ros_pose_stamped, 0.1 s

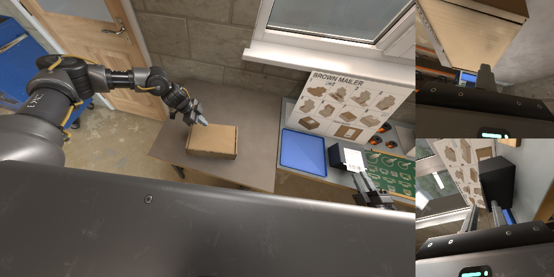R 353 -640 77, 99 12 -4, -4 0 -100, 30. L 501 71 136, 0 -57 -82, 100 0 0, 0. Base. Camera 114 7 725, 46 6 -89, 13 -99 0
right_pose: {position: {x: 0.3533, y: -0.6401, z: 0.0765}, orientation: {x: -0.539, y: 0.477, z: -0.460, w: 0.520}}
right_gripper: {position: 0.0300}
left_pose: {position: {x: 0.5011, y: 0.0709, z: 0.1362}, orientation: {x: 0.675, y: 0.674, z: -0.213, w: 0.213}}
left_gripper: {position: 0.0000}
base: {forward: 0.0000, left: 0.0000, turn_left: 0.000}

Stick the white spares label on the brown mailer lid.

right_pose: {position: {x: 0.3712, y: -0.6379, z: 0.0719}, orientation: {x: -0.527, y: 0.471, z: -0.471, w: 0.528}}
left_pose: {position: {x: 0.5011, y: 0.0712, z: 0.1359}, orientation: {x: 0.675, y: 0.674, z: -0.213, w: 0.212}}
base: {forward: -0.0001, left: 0.0000, turn_left: 0.000}
